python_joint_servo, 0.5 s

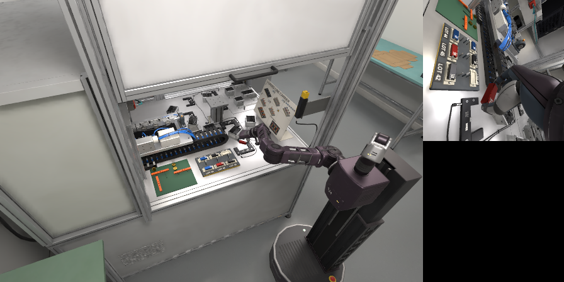R joints 100 6 101 106 -51 -60 -101, 390 -556 158, -6 -26 -96, 85 -53 9, 25, tips 13 13 104, 13 63 105, 6 38 53, -8 36 47, -18 35 43. Torso joints 687. Base. Camera 881 486 1252, -19 -70 -69, -97 26 0
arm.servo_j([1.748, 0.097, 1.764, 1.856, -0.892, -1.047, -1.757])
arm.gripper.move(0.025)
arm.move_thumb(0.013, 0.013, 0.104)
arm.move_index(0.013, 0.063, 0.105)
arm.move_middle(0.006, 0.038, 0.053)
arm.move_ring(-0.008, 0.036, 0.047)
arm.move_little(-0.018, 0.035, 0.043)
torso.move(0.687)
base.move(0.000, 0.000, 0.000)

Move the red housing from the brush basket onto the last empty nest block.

arm.servo_j([1.582, 0.199, 1.772, 1.561, -0.771, -1.104, -1.973])
arm.gripper.move(0.010)
arm.move_thumb(0.014, 0.028, 0.102)
arm.move_index(0.014, 0.049, 0.102)
arm.move_ring(-0.009, 0.035, 0.047)
arm.move_little(-0.018, 0.034, 0.043)
torso.move(0.686)
